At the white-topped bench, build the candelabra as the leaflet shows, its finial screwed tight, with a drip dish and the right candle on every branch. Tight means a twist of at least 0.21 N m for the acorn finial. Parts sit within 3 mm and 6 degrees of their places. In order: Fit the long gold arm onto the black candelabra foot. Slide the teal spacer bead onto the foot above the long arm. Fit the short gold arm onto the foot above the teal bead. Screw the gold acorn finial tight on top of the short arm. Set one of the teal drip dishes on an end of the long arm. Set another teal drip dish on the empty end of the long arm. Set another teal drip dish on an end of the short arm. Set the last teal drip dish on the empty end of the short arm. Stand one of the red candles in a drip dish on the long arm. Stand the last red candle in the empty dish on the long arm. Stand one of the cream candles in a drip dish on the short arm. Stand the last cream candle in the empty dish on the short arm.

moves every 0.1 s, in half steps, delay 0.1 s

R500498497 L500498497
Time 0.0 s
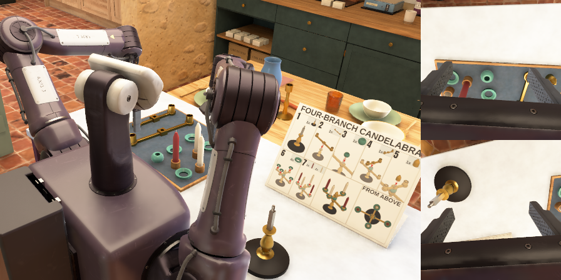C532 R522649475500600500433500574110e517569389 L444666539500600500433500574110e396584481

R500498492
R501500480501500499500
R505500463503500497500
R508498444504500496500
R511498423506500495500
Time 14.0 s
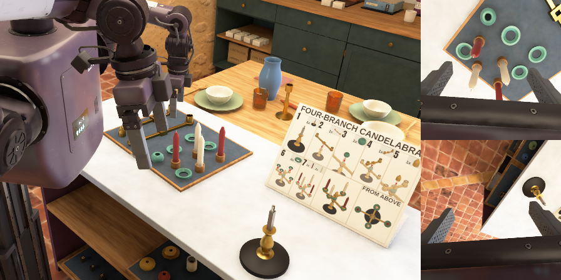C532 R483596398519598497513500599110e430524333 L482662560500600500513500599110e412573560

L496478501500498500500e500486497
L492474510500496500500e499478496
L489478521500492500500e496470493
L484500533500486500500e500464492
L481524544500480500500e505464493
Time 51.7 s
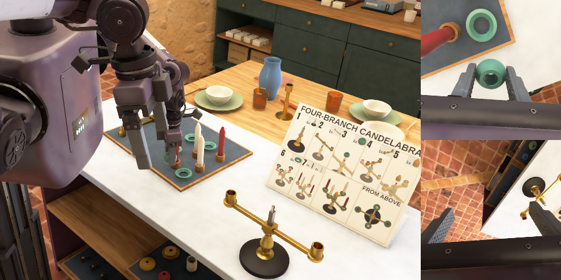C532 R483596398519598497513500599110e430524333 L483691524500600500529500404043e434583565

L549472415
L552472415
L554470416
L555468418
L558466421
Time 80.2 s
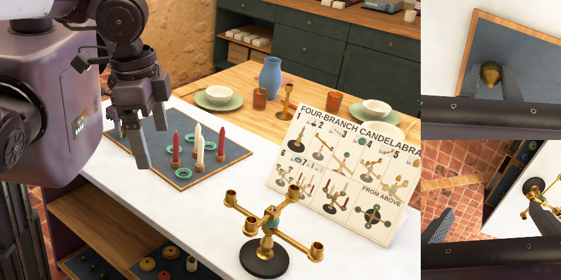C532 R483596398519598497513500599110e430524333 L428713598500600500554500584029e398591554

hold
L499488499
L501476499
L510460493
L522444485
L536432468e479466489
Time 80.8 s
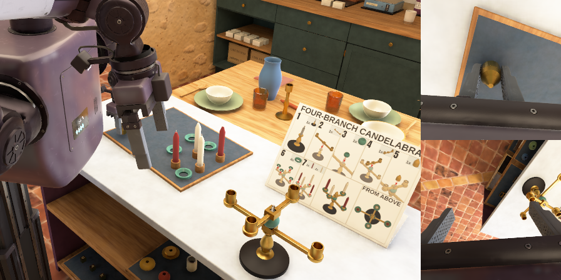C532 R483596398519598497513500599110e430524333 L430707597500600500554500584029e396585553

L549430450e478470485
L557440438e484476488
L560450429e489488491
L560460424
L562466419
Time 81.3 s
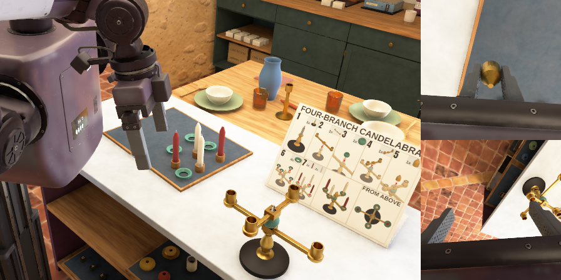C532 R483596398519598497513500599110e430524333 L445690582500600500554500584029e392580549

L559472416500498500500
L558476415
L559478414e525510518
L559480414500498500500e536518524
L559482414e545518529
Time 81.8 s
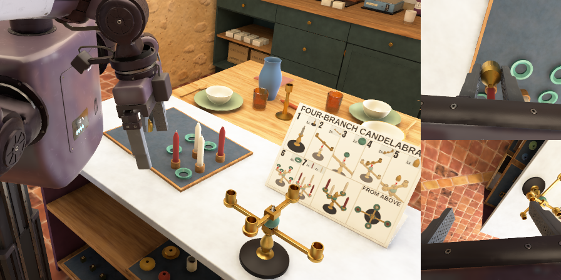C532 R483596398519598497513500599110e430524333 L462683558500600501553499585029e397581553

L561482415e562510533
L562482417499498499500e580494538
L559482414
L559482414
L562482417500498500500
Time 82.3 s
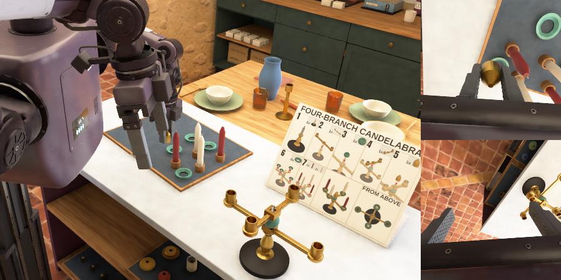C532 R483596398519598497513500599110e430524333 L479679535500600501552499585029e420582563

L562482417
L565480417499498501500
L563480418
L563480418499498499500
L563480418
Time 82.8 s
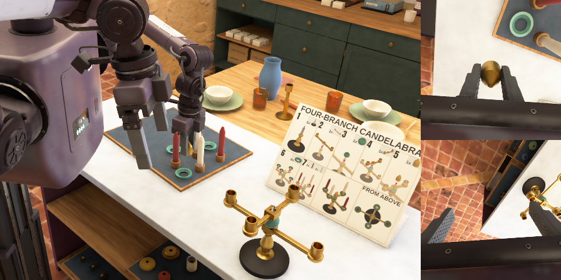C532 R483596398519598497513500599110e430524333 L498674512499600500551500586029e454585563

L565480420500498500500e619492462
L568480420e616484449
Re506496500 L568480420e606474441
L565482420499498499500e595460430
L566480421e587448421
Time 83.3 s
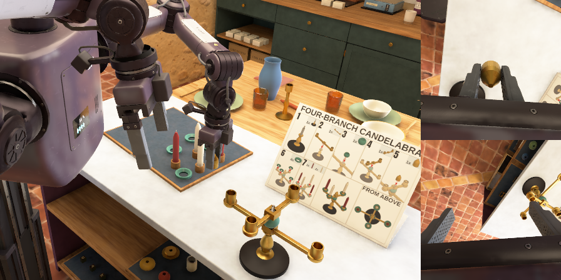C532 R484596398519598497513500599110e430524333 L517670489499600500549501587029e485579548

L569478424e576452417
L567480423e568468414
L567482423500498500500e560470411
L569484424e553476409
L569486424500498497500e544488412
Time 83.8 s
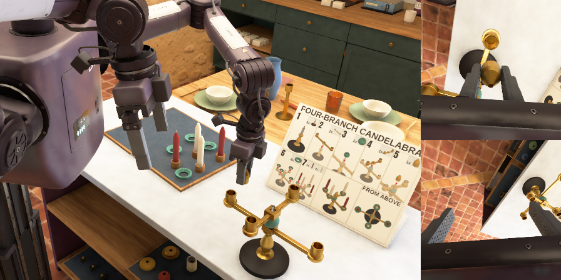C532 R483596398519598497513500599110e430524333 L536665467499600500548500588029e502568524

L562490428
L548494443
L532500460
L515506481
L504508496
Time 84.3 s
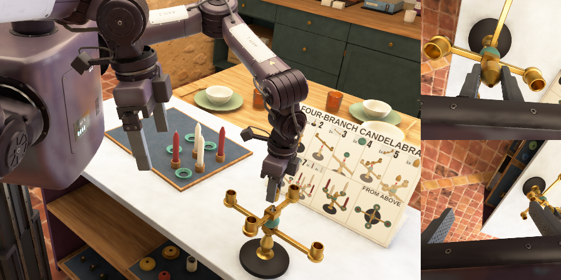C532 R483596397519598497513500599110e430524333 L550664451500600500547500588029e509569507

hold
hold
hold
L497500500
hold
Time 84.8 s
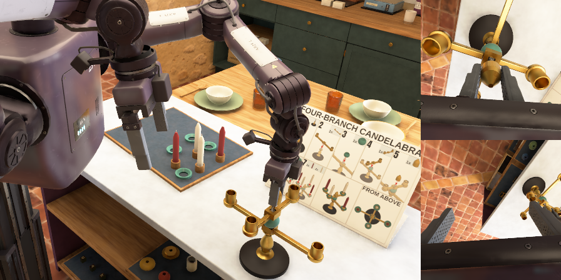C532 R483596398519598497513500599110e430524333 L551665451500600500547500588029e509570507

L497502500
L496504501
L496506504
L497508503
L497508500
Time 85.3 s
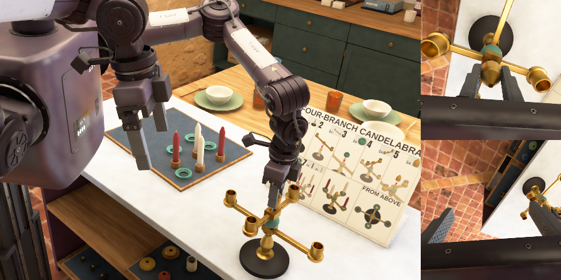C532 R483596398519598497513500599110e430524333 L550667452500600500547500588029e509571507

L497508500
L497508500
L497506500
L497506500
L497510500
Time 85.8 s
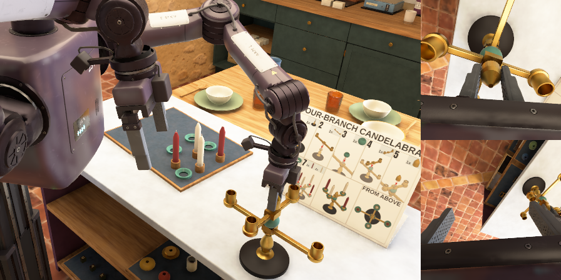C532 R483596398519598497513500599110e430524333 L550670452500600500547500588029e509572507

L499506501
L499502499
hold
hold
hold
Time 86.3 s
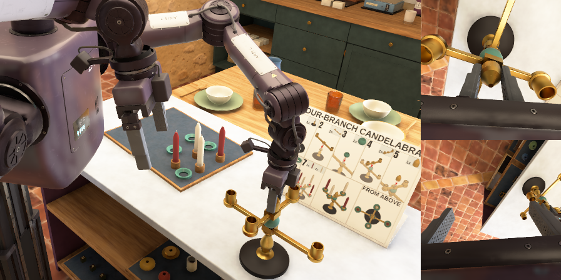C532 R483596398519598497513500599110e430524333 L550671452500600500547500588029e510573507

L499500499500528500500
L499500499500560500500e501486489
L499500499500584500500
L499500499500600500500
L499500499500606500500e498474483
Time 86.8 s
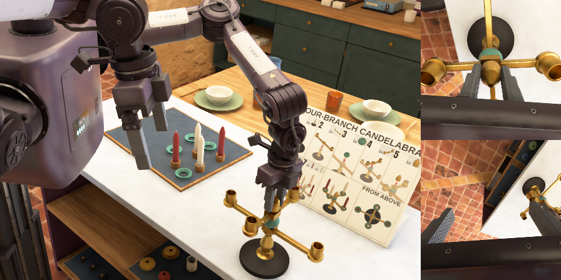C532 R483596398519598497513500599110e430524333 L550671452500600500584500555029e509570505

L499500499500606500500
L499500499500606500500e500494492
L499500499500606500500e501506499
L499500499500606500500
L499500499500606500500e502502496
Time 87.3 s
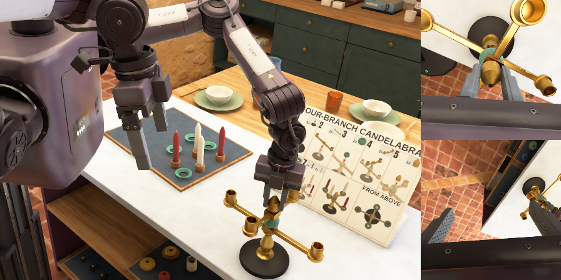C532 R483596398519598497513500599110e430524333 L550671452500600500591500457029e509566504

L499500499500606500500e503508497
L499500499500606500500
L499500499500606500500e502504496
L499500499500606500500e503514503
L499500499500604500500
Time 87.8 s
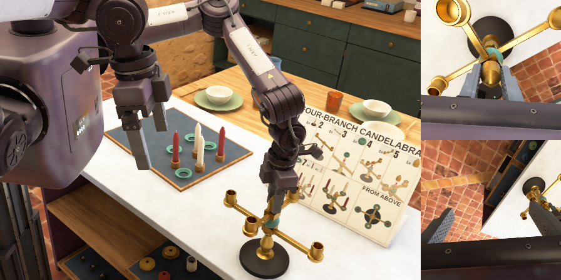C532 R483596398519598497513500599110e430524333 L550671452500600500501500400029e509566504

L497500500500606500500e502502496
L497500500500606500500e501506499
L497500500500604500500e502504496
L497500500500604500500e502504496
L497500500500606500500
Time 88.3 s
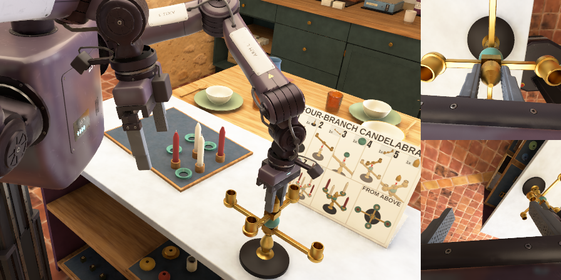C532 R483596398519598497513500599110e430524333 L550671452500600500415500447029e509566504

L497500500500606500500e502502493
L497500500500604500500e501504499
L497500500500604500500e502502496
L497500500500604500500
L497500500500590500500
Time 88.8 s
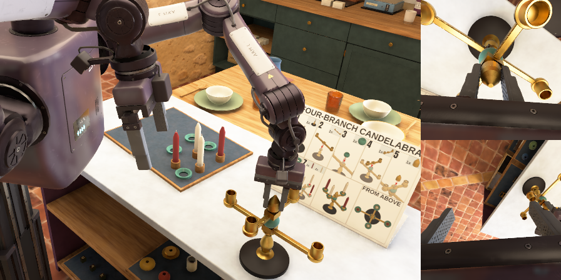C532 R483596398519598497513500599110e430524333 L550671452500600500410500544029e509564503

L499500499500570500500
L499500499500540500500
hold
hold
L497498500500500500500
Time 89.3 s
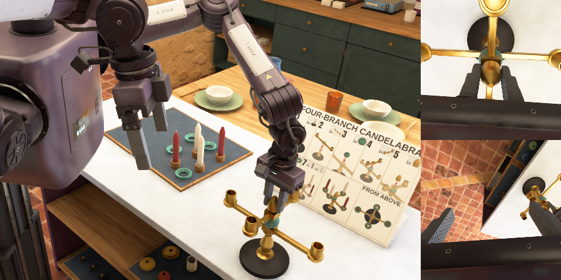C532 R483596398519598497513500599110e430524333 L550671452500600500430500571029e508562501

hold
hold
hold
L497498500500500500512
hold
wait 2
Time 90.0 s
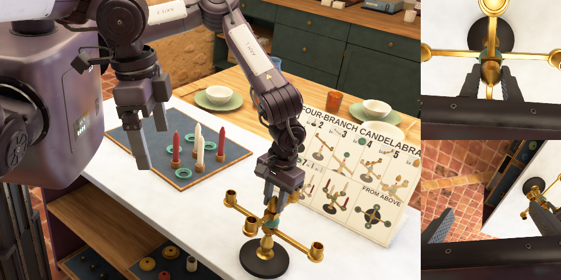C532 R483596398519598497513500599110e430524333 L550671451500600500430500571040e508562501

L499500501500496500500
L499500501500476500500
L499500501500448500500
L499500501500422500500
L499500501500406500500
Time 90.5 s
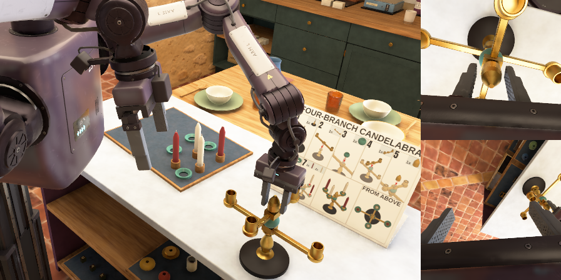C532 R483596398519598497513500599110e430524333 L550671451500600500409500540041e509565503

L499498501500400500500
L497498500500398500500
L497498500500398500500
L499498501500396500500
L499500501500396500500
